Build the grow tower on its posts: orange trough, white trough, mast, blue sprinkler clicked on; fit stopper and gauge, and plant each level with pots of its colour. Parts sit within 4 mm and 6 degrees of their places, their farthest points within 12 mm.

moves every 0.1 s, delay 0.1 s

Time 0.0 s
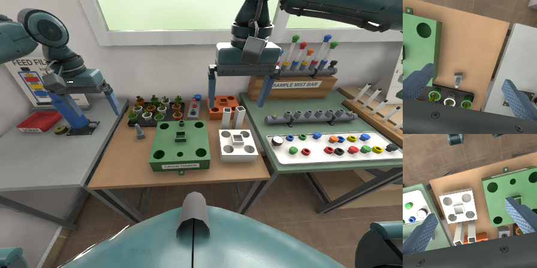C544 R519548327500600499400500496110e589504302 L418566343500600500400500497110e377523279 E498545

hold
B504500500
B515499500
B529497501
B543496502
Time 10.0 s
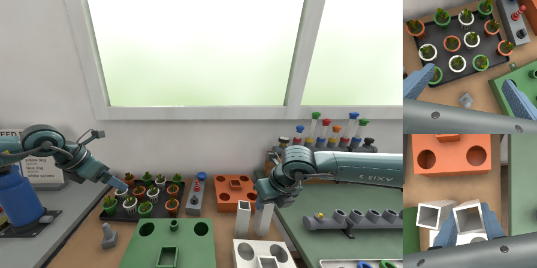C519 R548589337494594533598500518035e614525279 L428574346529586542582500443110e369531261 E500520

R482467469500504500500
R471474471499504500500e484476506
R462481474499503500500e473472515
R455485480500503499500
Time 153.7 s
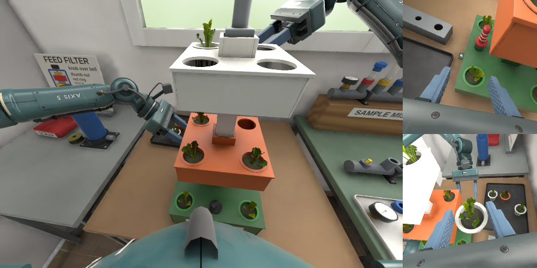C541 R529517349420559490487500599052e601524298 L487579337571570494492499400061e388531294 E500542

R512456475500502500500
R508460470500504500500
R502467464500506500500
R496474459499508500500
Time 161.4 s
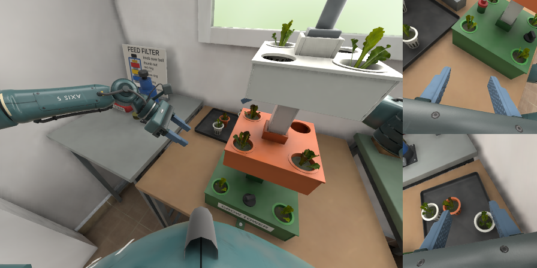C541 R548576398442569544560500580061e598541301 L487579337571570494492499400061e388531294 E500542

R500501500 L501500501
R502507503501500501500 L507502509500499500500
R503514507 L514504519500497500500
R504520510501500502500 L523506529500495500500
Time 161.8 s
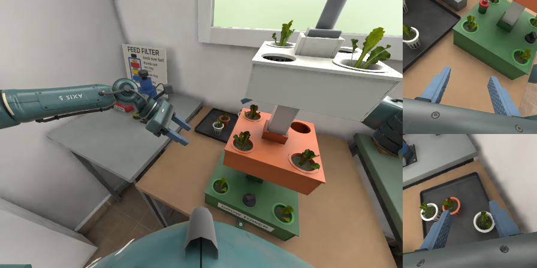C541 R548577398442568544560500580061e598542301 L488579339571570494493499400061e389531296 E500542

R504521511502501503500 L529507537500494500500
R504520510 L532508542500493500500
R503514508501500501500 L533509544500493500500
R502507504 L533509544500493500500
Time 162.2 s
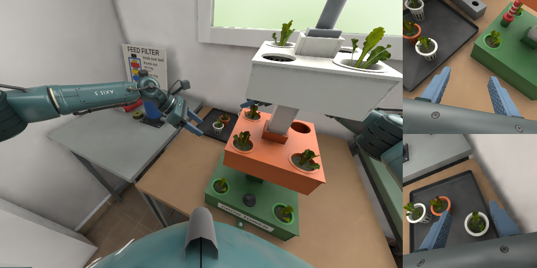C541 R550586403440565546561500579061e594547303 L500582353572570500501499400061e403533305 E500542

L532508543501493500500
L530507540501493500500
L527507536501493500500
L521506528500495500500
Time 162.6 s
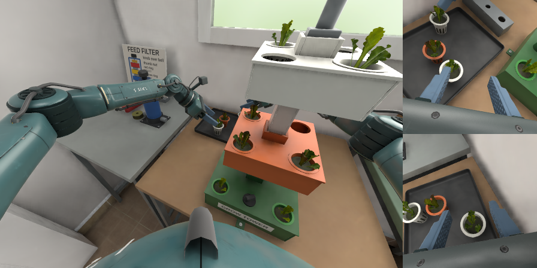C541 R550587404439565546561500580061e592548304 L514586372571570507511499401061e424538313 E500542

L515503520500497500500
L507502511501498500500
hold
hold
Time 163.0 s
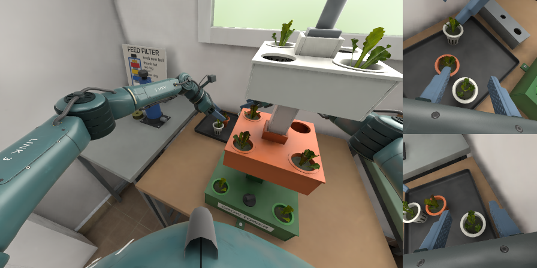C541 R550587404439565546561500579061e592548304 L521588381571570510516499401061e438541314 E500542

hold
R499508499
R498516497
R498522497
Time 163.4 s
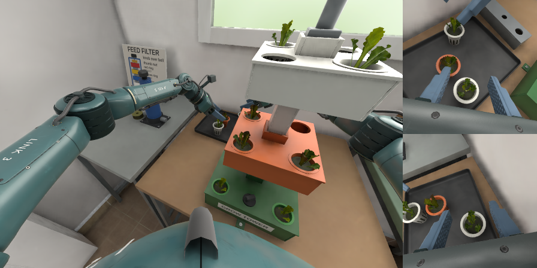C541 R550588403439565546561500579061e593549304 L521588381571570511516499401061e437541314 E500542

R499522499501501501500
R499520500
R500515500
R500507500
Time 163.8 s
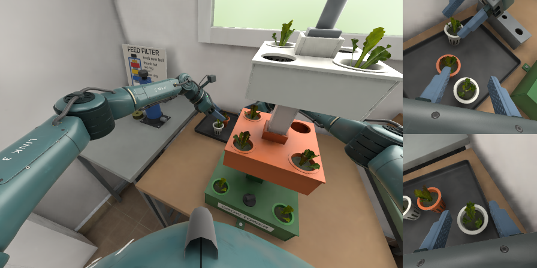C541 R549598403439564547561500579061e592554303 L521588381571570511516499401061e437541314 E500542

R500502500500500499489
hold
hold
hold
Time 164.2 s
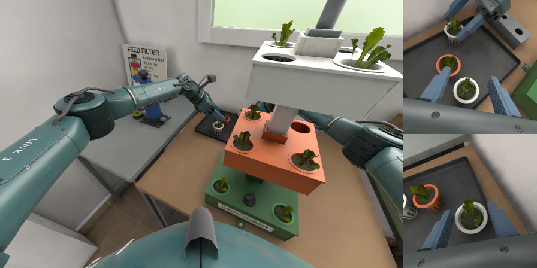C541 R549600403440564547561500579052e592555303 L521588381571570511516499401061e437540314 E500542

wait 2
R500499499
R500491496500499500500
R501479492500498500500
R502467484500497501500
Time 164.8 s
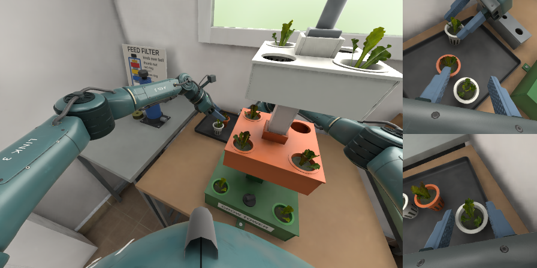C541 R549598402440564547561499579052e593554302 L521588381571570511516499401061e437540314 E500542

R502458477500497501500
R503454473499497500500
R502452472499497500500
R502452472500497500500
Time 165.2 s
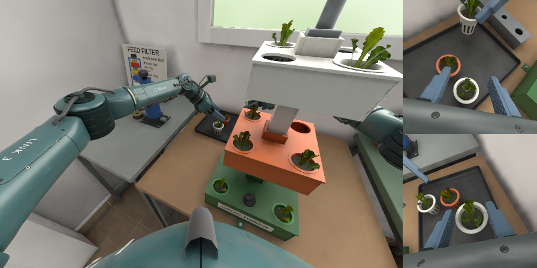C541 R550581393437564544558500582052e604547296 L521588381571570511516499401061e437541314 E500542

R503452471500496500500
R503453471500496500500
R503453471500496500500e514480484 Le500500500
R503453471500496500500
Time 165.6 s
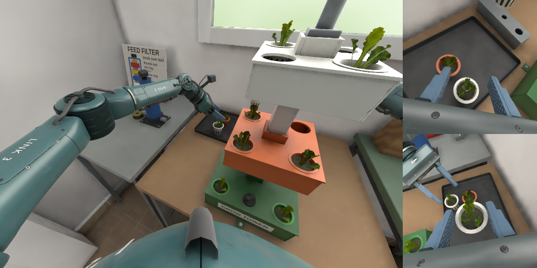C541 R551560380436564541554500584052e613538289 L521588381571570511516499401061e437541314 E500542

R503453471499497501500
R503453471499497501500
R502453471500496500500
R502453471500496500500
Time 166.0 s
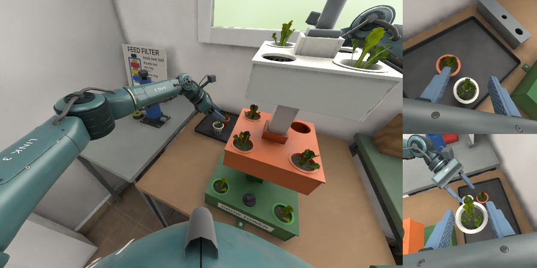C541 R553539368433564538550500587052e617531282 L521588381571570511516499401061e437541314 E500542

R503453471500496500500
R504453471500497500500
R503453471500497500500e500481494
R503454470500496500500e499480495
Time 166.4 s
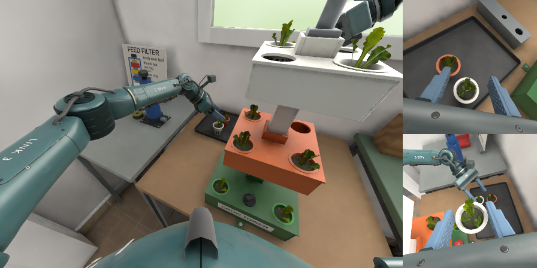C541 R554519355432564535545500589052e619524279 L521588381571570511516499401061e437541314 E500542

R502455469500496500500
R501460465500496500500
R501467461500496500500
R500480458499496500500
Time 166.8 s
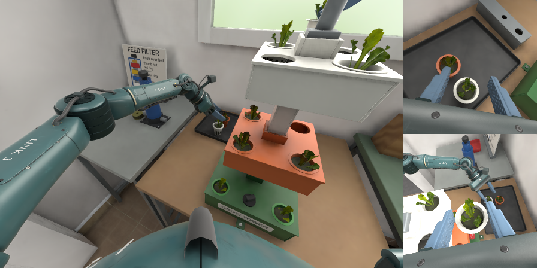C541 R555499341430564531540500592052e618517277 L521588381571570511516499401061e437541314 E500542

R498492458499496500500
R497500466500497500500
R498503476500498500500
R498502487
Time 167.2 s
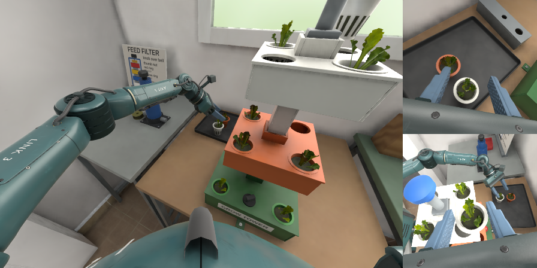C541 R555494323429565527535500594052e622517271 L521588381571570511516499401061e437541314 E500542

hold
R500500500500499500500
hold
hold
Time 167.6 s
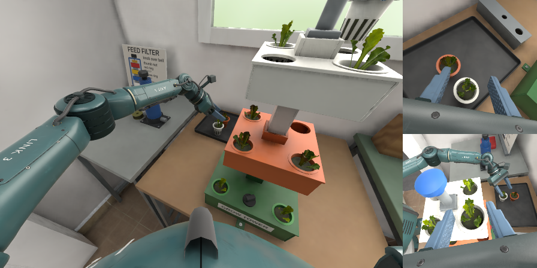C541 R554495320428564526534500594052e623518269 L521588381571570511516499401061e437541314 E500542

R496510498500500501500 L499507499
R492520496500500502500 L498516497
R495526497 L498522497
R498527499 L498523498
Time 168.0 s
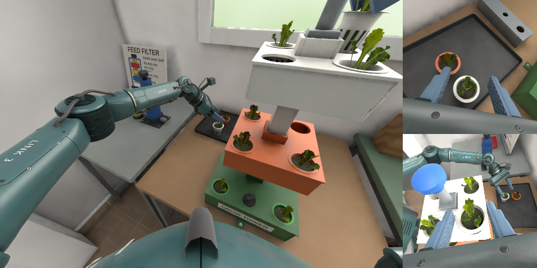C541 R553499319427563526534500594052e624520267 L520591380571570511516499401061e437542314 E500542

R500522500 L499520500
R500514500 L500515500
R500507499 L500507500
R500502500 L500502500500501500489
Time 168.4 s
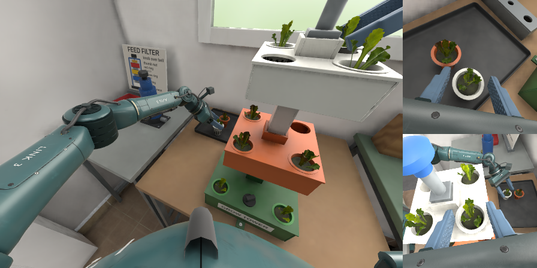C541 R552508319427563526534500594052e627525263 L520600380571570511516499401061e437547314 E500542

L500500500500500500500
R500500500500500500509
R500499500
hold
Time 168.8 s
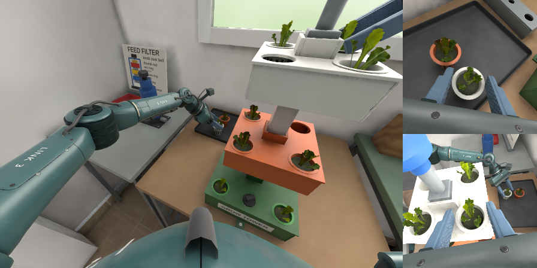C541 R552509319427563526534501594054e627526262 L520600380571570511516499401052e437548314 E500542

R500499500
R501499500 L500498500
R506496498 L500489497
R512494497500502501500 L499479492e487481502
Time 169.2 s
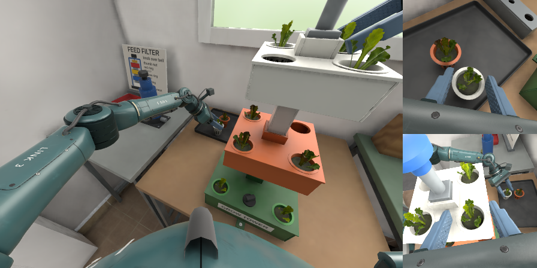C541 R552508319427563526534501594061e627525262 L520600380571570511516499401052e437548314 E500542

R523496498501506502500 L499467485500501500500
R533501500501510502500 L499458479
R537508506501513503500 L498453475500501500500
R536515514502514504500 L497453474
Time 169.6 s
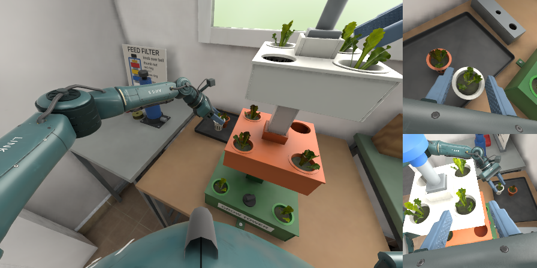C541 R562507318428561533542501591061e629528256 L519587374571570511516499401052e429537314 E500542

R527521525502513503500 L498453474499502500500
R515524534502511502500 L499452474
R501528540502509502500 L499452474
R492531542501507502500 L498453474500501500500
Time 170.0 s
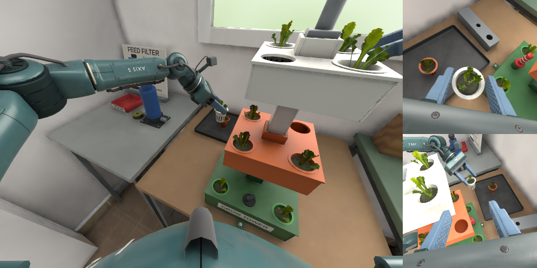C541 R573516328433557548558501581061e631532248 L518566363571570510514499401052e420522311 E500542

R485533540501506501500 L498453474500502500500e490470487
R482534539502506501500e496500515 L498453475
R479534536502505501500 L498452474
R477534535502504501500 L498452474500502500500
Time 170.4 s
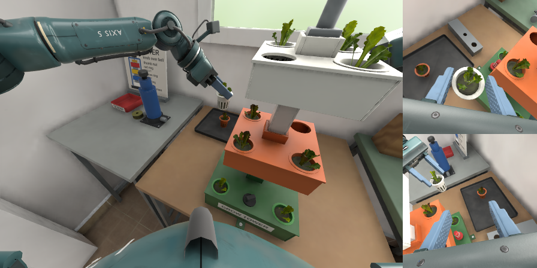C541 R568530346437554555566501575061e630533254 L517545351570570509513500401052e415509305 E500542

R475536534501503501500 L497452475
R475536533 L498452475
R474535532501500501500 L498452474500501500500
R473535532501499501500 L498453473500502500500
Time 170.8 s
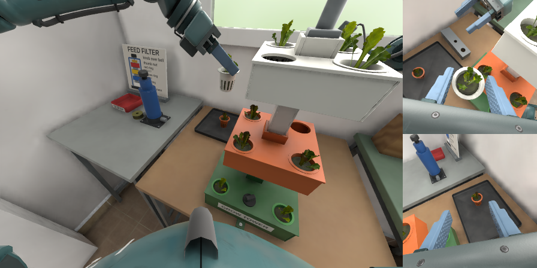C541 R558545361438553558569500573061e627535265 L516524340570570508512500401052e413499299 E500542

R472535532500498501500e484507534 L499454472
R471536531500496500500 L502455470499501500500e504477484
R471535530500495500500 L506461467499502500500e506478484
R471535529500495500500 L510469463500502500500
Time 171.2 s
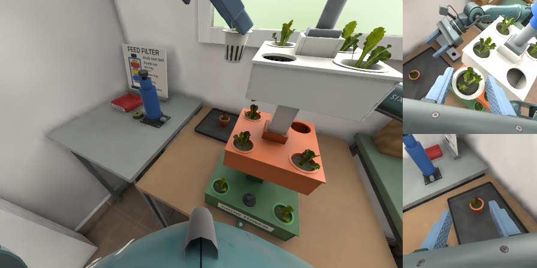C541 R546561374436552556566500575061e620538279 L516504328570571507510500401052e413490292 E500542

R470535529500494500500 L515483462
R470534529500493499500 L518494463500501500500
R473532527500493499500 L516501471
R476529524500494500500 L512503481500501500500
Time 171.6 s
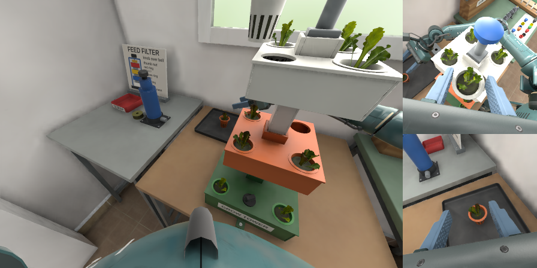C541 R534576387431552550559500581061e607546294 L522495312570571506508500400052e416483287 E500542

R481522519500496500500 L506503490
R486515513500497500500 L502501497
R493507506
hold
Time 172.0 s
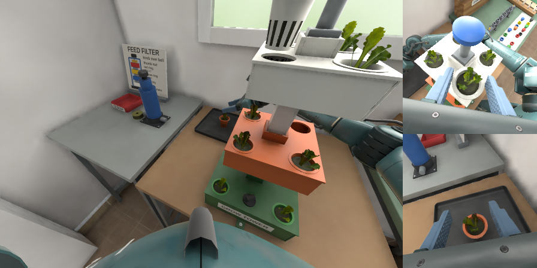C541 R526587396428553544553501585061e594553302 L525496307570571505508500400052e417481286 E500542

hold
hold
R500500500
hold
R500504500 L501505500500500499500
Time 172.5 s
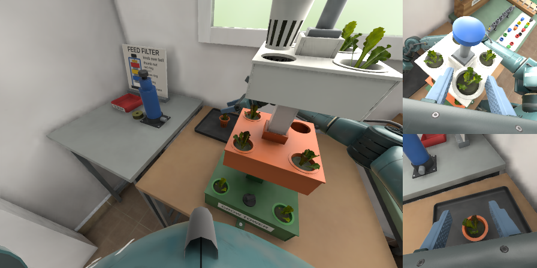C541 R525587396427553544552500585061e593553302 L525496307570571505507500400052e417481286 E500542

R499512499 L503515501
R499519499 L504523502500500499500
R500523499 L503527501
R500522500 L500525500
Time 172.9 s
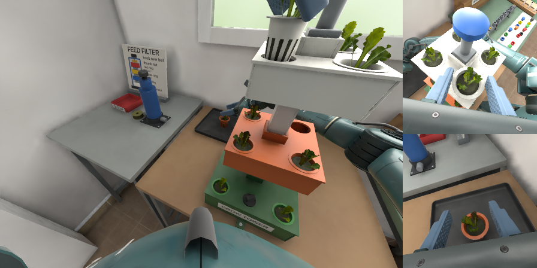C541 R525592396428553544553500585061e593556302 L526501307571570505507500400052e416483287 E500542

R499518500500500499500 L499518499
R499511500 L499510500
L500504500
R501501500500500500490
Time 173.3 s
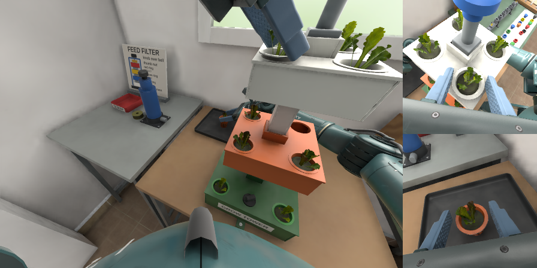C541 R525599396428553544553500585061e591560302 L526510307571570505507500400052e414485288 E500542

hold
L500500500500500500509
R500499500 L500499500e500497497
hold
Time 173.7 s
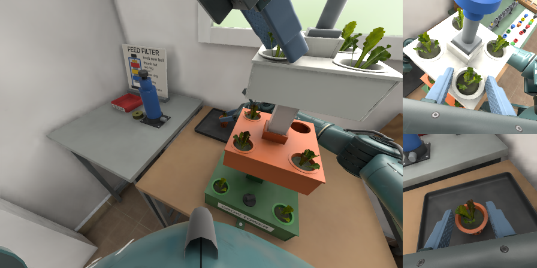C541 R525600396428553544552500585052e591560302 L526510307571570505507500400056e414485289 E500542

hold
R501495498500499500500 L498497500
R502487495500498500500 L494493500
R505476489500497500500 L485487500
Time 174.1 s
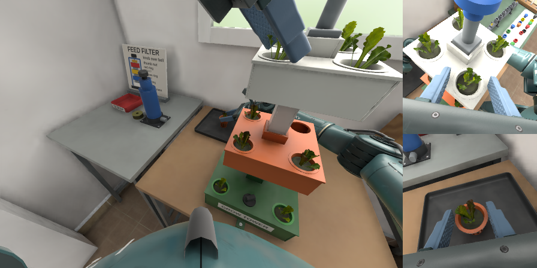C541 R525599395428553544552500585052e591559301 L525509307571570505507500400061e414484288 E500542

R510468481500495500500 L474480500
R515464474500494500500 L466476501
R517462470500493500500 L464475502
R517462469500493500500 L468479503500501501500
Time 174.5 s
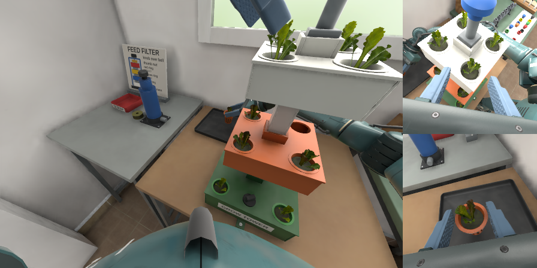C541 R529586388425553539546500589052e601554297 L515501307571570505507500400061e407486285 E500542

R518462468500493501500 L476485503
R518463467499492501500 L486491501
R519464467499491500500e520484480 L494496500
R519463467500490500500e517485482
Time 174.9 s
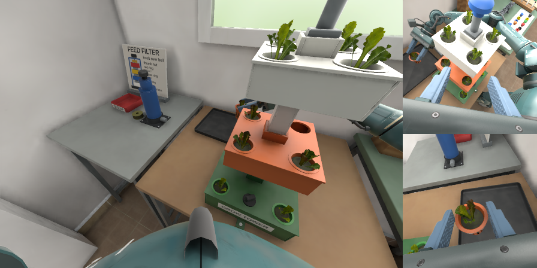C541 R537570374421553531537500593052e612547288 L505494308571570504506500400061e401488282 E500542

R519464466500489500500e515488482
R520464466500488500500e512488485
R520463466500487500500
R520463466500486500500
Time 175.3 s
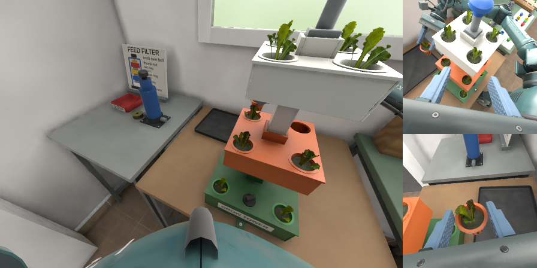C541 R546554359417553519522500597052e619541281 L504494308571570504506500400061e401488282 E500542

R520464466499486500500
R518469463499487501500
R515479458500487501500
R511489455500487500500
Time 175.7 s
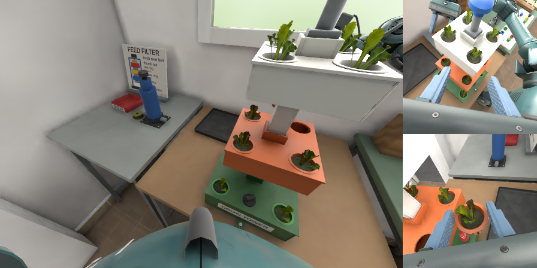C541 R554539343415553502503500600052e622537276 L504494308571570504506500400061e401488282 E500542

R508497456500488500500
R505501462500490500500
R504502471500492500500
R502502483499495500500
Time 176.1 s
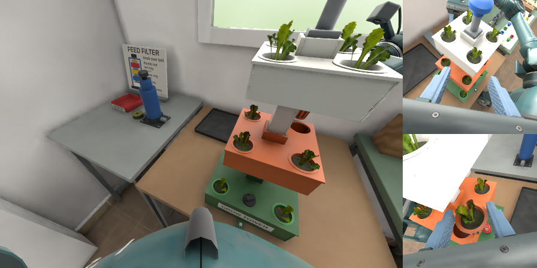C541 R558536325416553488486500599052e626537266 L504494308571570504506500400061e401488282 E500542

R500501493
hold
hold
R497509498500500501500
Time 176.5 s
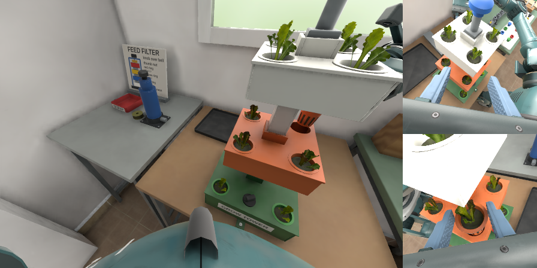C541 R558537320417553484482501598052e627537264 L504494308571570504506500400061e401488282 E500542

R494519496
R495526497500500501500
R498527499
R500522500
